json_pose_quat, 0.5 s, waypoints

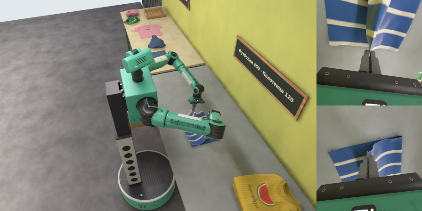R 519 -168 892, -20 0 -98, -98 -2 20, 3. L 517 147 893, -19 -1 -98, -98 -2 19, 3. Base. Camera -40 -1236 2297, 13 73 -68, 97 -23 -6
{"right": {"position": [0.519, -0.168, 0.892], "rotation": [0.072, 0.710, -0.696, -0.070], "gripper": 0.003}, "left": {"position": [0.517, 0.147, 0.893], "rotation": [0.069, 0.713, -0.695, -0.065], "gripper": 0.003}, "base": [0.000, 0.000, 0.000]}

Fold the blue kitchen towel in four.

{"right": {"position": [0.559, -0.168, 0.855], "rotation": [0.044, 0.715, -0.697, -0.040], "gripper": 0.000}, "left": {"position": [0.555, 0.146, 0.856], "rotation": [0.039, 0.715, -0.697, -0.036], "gripper": 0.000}}
